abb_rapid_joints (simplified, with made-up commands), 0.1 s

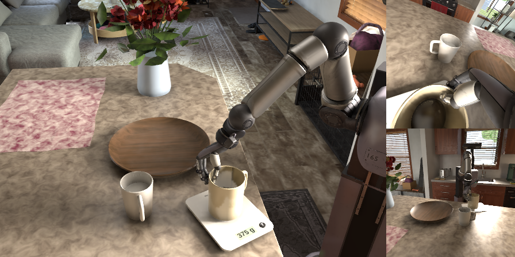R joints 156 3 -27 113 3 -15 57, 487 -348 110, 31 31 -90, 26 -94 -23, 5, tips 14 27 104, 18 44 105, 7 45 104, -9 43 101. Torso joints 779. Camera 1137 114 789, -66 -53 -54, -63 78 1
MoveAbsJ [156.5,3.3,-27.4,112.6,2.7,-14.7,57.3], v10, fine, tool0;
g_MoveTo 5.3;
Set_thumb [14.0,26.5,104.1];
Set_index [18.0,43.6,105.0];
Set_middle [6.8,45.2,104.3];
Set_ring [-9.0,42.7,101.3];
Set_torso [778.9];

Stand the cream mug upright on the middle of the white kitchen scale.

MoveAbsJ [156.5,3.2,-27.4,112.5,2.7,-14.9,57.4], v10, fine, tool0;
g_MoveTo 27.9;
Set_thumb [13.6,16.5,104.1];
Set_index [18.0,58.8,105.1];
Set_middle [6.8,57.3,105.2];
Set_ring [-9.0,53.8,101.1];
